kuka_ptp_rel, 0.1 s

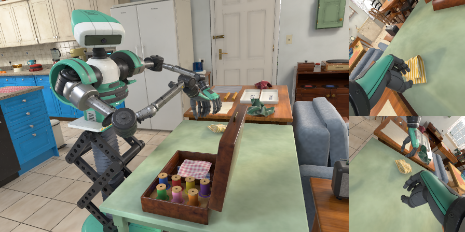R joints 60 8 -54 88 59 -78 -15, 478 117 170, 0 -1 -100, 26 97 -1, 20, tips 15 30 124, 21 65 125, 4 64 125, -13 65 121, -28 67 110. L joints 65 85 -75 101 97 -39 -20, 482 386 103, -1 0 -100, -87 49 0, 26, tips 15 -27 124, 21 -67 125, 4 -68 126, -13 -68 122, -28 -70 109. Torso joints 269. Base. Camera 810 -987 564, -37 87 -32, 93 36 -9

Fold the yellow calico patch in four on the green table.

R: GRIP(19.9)
L: PTP_REL {A1 -0.84, A2 0.63, A3 -0.69, A4 1.67, A5 -5.88, A6 1.86, A7 8.13}
L: GRIP(25.6)
